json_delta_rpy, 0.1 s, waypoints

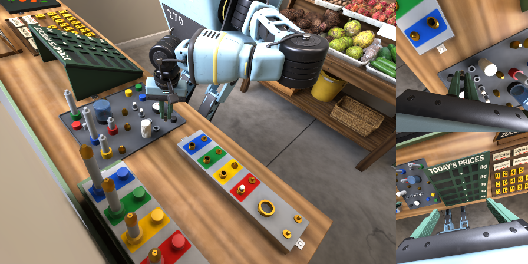R 438 -193 373, 0 0 -100, 0 -100 0, 110. L 411 271 78, 0 0 -100, 76 -65 0, 11. Base. Camera 739 676 575, -53 -43 -73, -72 68 12

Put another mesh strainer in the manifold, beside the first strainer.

{"right": {"position": {"x": 0.0, "y": 0.0, "z": 0.5}, "rotation": {"roll": -0.2, "pitch": 0.1, "yaw": 0.0}}, "left": {"position": {"x": -16.4, "y": 75.2, "z": 13.3}, "rotation": {"roll": 0.0, "pitch": 0.3, "yaw": -5.5}, "grip": 0.08}, "base": {"forward": -0.7, "left": 0.1, "turn_left": 0.0}}
